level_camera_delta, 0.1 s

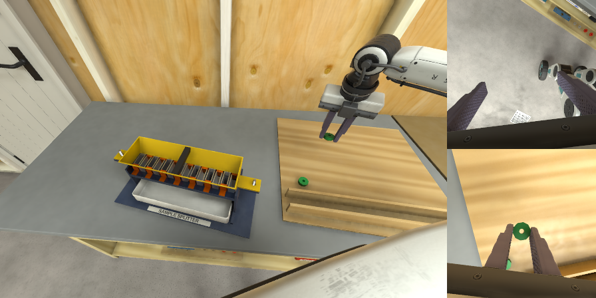R 338 401 413, 12 99 12, 88 -5 -47, 30. L -462 305 -106, 0 100 0, 83 0 56, 128. Base. Head -17 48. Camera 540, 0 75 66, 100 0 0

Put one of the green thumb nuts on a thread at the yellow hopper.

R441492492498482503470 L500500500 B500500500 E500500
